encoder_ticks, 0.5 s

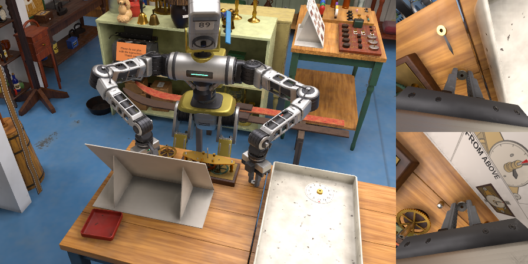R joints 103 33 -117 95 -80 70 0, 467 -149 21, 0 0 -100, 84 -54 0, 22. L joints 92 55 -102 96 90 -79 0, 463 285 15, 0 0 -100, 65 76 0, 22. Torso joints 303. Base. Camera 1556 278 1049, -79 -16 -59, -19 98 0
3224,2419,714,3126,1142,2839,2047,22,3092,2676,886,3144,3070,1146,2051,22,303,0,0,2048

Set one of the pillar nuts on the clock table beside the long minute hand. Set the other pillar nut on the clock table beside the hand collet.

3215,2417,711,3123,1135,2831,2046,0,3090,2675,886,3143,3069,1147,2051,36,303,0,0,2048
